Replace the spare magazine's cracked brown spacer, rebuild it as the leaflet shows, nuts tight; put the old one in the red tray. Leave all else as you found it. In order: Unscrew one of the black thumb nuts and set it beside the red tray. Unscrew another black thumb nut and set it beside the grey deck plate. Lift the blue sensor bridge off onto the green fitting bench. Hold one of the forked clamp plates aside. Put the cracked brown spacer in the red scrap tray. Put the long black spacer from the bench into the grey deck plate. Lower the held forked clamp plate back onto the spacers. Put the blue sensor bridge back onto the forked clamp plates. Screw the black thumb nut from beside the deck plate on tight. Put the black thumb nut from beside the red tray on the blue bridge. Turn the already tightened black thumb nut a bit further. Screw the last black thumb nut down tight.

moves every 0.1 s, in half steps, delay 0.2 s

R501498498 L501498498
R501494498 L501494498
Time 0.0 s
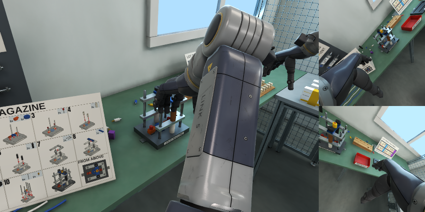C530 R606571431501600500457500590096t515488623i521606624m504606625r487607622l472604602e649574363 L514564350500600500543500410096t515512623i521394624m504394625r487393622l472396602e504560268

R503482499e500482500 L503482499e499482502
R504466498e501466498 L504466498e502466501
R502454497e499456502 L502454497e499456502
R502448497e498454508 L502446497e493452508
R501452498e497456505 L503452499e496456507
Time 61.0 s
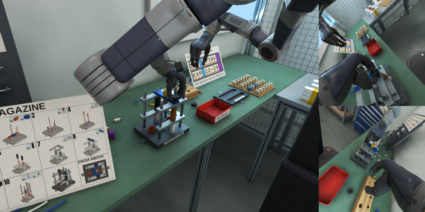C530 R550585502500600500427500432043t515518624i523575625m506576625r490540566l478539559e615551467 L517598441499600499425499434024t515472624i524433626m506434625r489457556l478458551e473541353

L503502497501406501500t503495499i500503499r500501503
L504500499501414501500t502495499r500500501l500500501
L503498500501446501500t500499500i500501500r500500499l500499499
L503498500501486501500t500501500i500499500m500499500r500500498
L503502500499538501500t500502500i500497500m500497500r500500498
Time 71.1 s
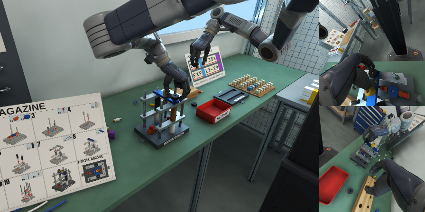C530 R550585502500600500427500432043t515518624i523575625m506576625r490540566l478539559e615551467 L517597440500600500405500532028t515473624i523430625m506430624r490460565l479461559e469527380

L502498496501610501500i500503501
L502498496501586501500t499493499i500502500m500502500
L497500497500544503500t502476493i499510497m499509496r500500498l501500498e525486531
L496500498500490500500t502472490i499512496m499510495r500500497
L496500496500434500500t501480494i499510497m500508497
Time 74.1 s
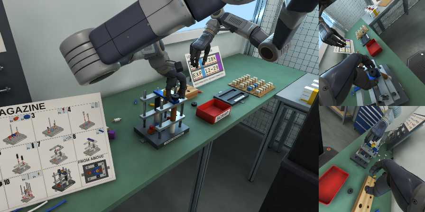C530 R550585502500600500427500432043t515518624i523575625m506576625r490540566l478539559e615551467 L517597440499600500419499441035t515478624i524428625m506429625r490459559l478459554e466532356

L501498499500608497500r500499503l500500502e520476606
L503500497500608500500r500500502
L501498499500608500500r500500502e539468610
L500498497500610500500t500498500i500502500m501502500r500501502l501501502
L500500497500610500500t500495500i500505500m501506500e556468592
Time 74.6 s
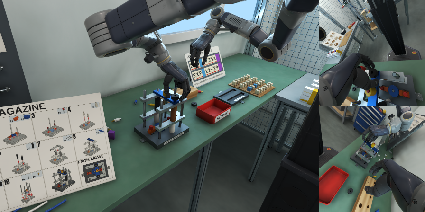C530 R550585502500600500427500432043t515518624i523575625m506576625r490540566l478539559e615551467 L517597441500600500407500536036t515478624i524427625m506428626r490459565l478460558e470526381

L502500496500608500500i500505500r500500501
L500498497500574500500t500498500i500502500m500502500
L500500497500530500500t501489498i499505499m499506498r500500498l500500499
L497500494t502478493i499510497m499510495r500500497l500500497
Lt503473490i498514496m499513494l501500497
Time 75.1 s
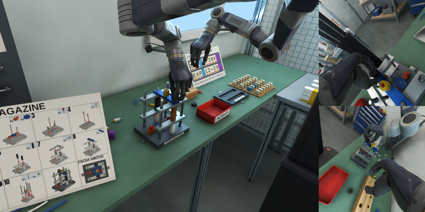C530 R550585502500600500427500432043t515518624i523575625m506576625r490540566l478539559e615551467 L518597441500600500466500594028t515475624i524431625m507432626r490460566l479461560e483519403

Lt503477492i499511497m500510496r500500497
L499500496501466501500t503479494r500500497l501499497e484502485
L499500496501422501500t503481494m500509497
L497500494500398500500t503483495i499509498m500508497r500500497e449526428
L497500494500390500500t503486496i499507498m500506498r500500497l500500498
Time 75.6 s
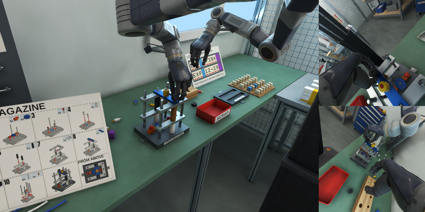C530 R550585502500600500427500432043t515518624i523575625m506576625r490540566l478539559e615551467 L518597441500600500451500587023t514472624i524433625m506435625r490460562l479461556e482519402

L499500496500390500500t503490498i499505499m500505499l500500498e453530400
L499500496500390500500t503492498i499504499m500503499r500499497l500500498
L500500494500390500500i499504499l500499498e469528388
L500500494503390500500t503493498
L499500496503396500500t503491498m500504499r499499499e487516404
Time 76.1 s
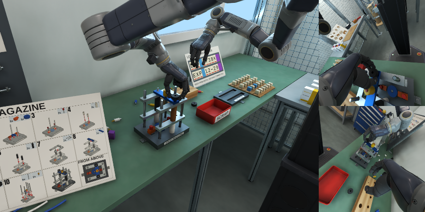C530 R550585502500600500427500432043t515518624i523575625m506576625r490540566l478539559e615551467 L517597441499600499400499503024t514473624i524433625m506434625r491460558l479460553e469527378

L502500496501404499500t504486496i499507498m500507498l500499499e503526419
L502500496500410500500t504481495i498509498m499509497r499498499e524544425
L502500496500412500500i498510498
L504500496501412499500
L503500497501410499500t503484496m500508498e591588448
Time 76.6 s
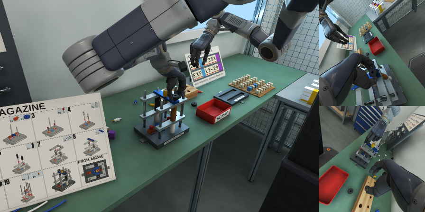C530 R550584502500600500427500432043t515518624i523575625m506576625r490540566l478539559e615551467 L517597440499600499437499422023t515472624i524433625m506434625r490458556l478458551e468535353

L504500499500406500500t502485496i499508498m500506498
L503498500501420501500t501492498i500504499m500503499
L503498500501456501500t500499500i500501500m500500499
L501500501501502501500t500501500i500498500m500499500
L501502499500552500500t501502500i500497500m500497500
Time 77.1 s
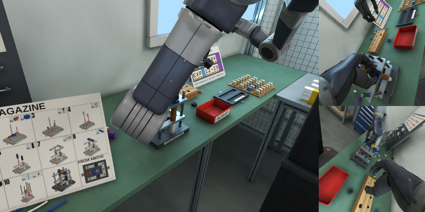C530 R550584502500600500427500432043t515518624i523575625m506576625r490540566l478539559e615551467 L517597440500600500509500400024t514473624i523433625m506434625r490457556l478458551e491555341

L500500497500582500500t501502500i500495500m500496500
L499498499501588499500t501503500i500496500m500496500
L501496499500586497500m500497500e411408556
L501496499501584499500t500502500r500501502l500501501
L500496500501586499500t500502500m500499500l500501504
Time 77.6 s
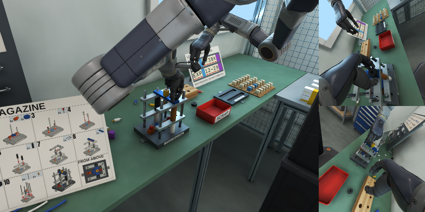C530 R549585502500600500427500432043t515518624i523575625m506576625r490540566l478539559e615551467 L517598440499600499459499409032t515476624i523429625m506430625r490457556l478458551e474542347

L500496500500588500500m501499500r500502506l500501503
L503496500500596497500r500501504l501501505
L501498499500606497500t500499500r500501507l501501506
L503498497501610499500t500494500i500503500m500502500r500500504l501501504e522478609
L503498497500608500500t500499500i500502500m500501500r500500504l500501503
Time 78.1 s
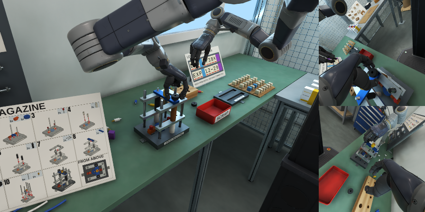C530 R550585502500600500427500432043t515518624i523575625m506576625r490540566l478539559e615551467 L517597441499600500402499480036t515478624i523428625m506428625r490459561l478460555e466529366

L501500499500608500500t501493499i500504500m500503500r500500501l500500501e544468609
L501500499500610500500t500498500i500504500m500503500r500500501
L500500497500610500500m500504500e557470591
L502498496500602500500t500495499i500503499m500502499
L499498496500564503500t502479493i499510497m500508497r500500498l501500498
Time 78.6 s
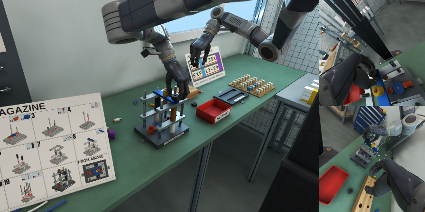C530 R550585502500600500427500432043t515518624i523575625m506576625r490540566l478539559e615551467 L517597441500600500434500575028t516474624i523432626m506431625r490460566l478461560e476522394

L497500497500518503500t503466486i498517494m499514494r500500497
L499500496500460500500t503469488m499513495l501500497e483506481
L497498494501412499500i498518494m499513495r500500497
L497498494500394500500t504473490i498516495m500511496r500500497l501500497e446526422
L500498494500392500500t505476492i498513497m500509497
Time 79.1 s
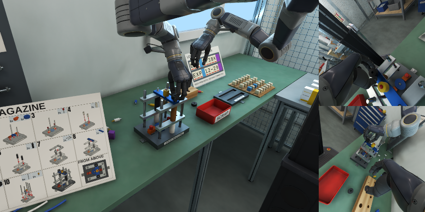C530 R550585502500600500427500432043t515518624i523575625m506576625r490540566l478539559e615551467 L518597441500600500447500585022t514471623i524433625m506434624r490460563l479461557e481520402

L502498496501390501500t506481494i498510497m500507498r500500497l500500498e454530398
L500498497501390501500t506485496i498508498m500505499l500500498
L500500497501390499500t505489497i499506498m500503499r500499497l500500498e472526391
L500500497501390499500t504492498i499505499m500502500r500499497l500499498
L502500496500398500500t504493499m500501500
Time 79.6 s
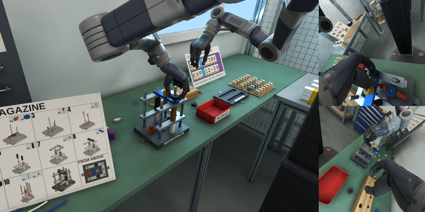C530 R550585502500600500427500432043t515518624i523575625m506576625r490540566l478539559e615551467 L517597441499600499400499498023t514471624i524433625m506434624r490460559l479461554e468528376

L502500496501408501500t504490498i499507499m500503500r500499498l500499499e509532420
L502500496503412500500t504485496i499510498m500506498r500499499l500499499e525544426
L503500497503414500500t504486496
L503500497500414500500r499498499l500499499e567574446
L503500497500410500500t503488497i498508498m500504499
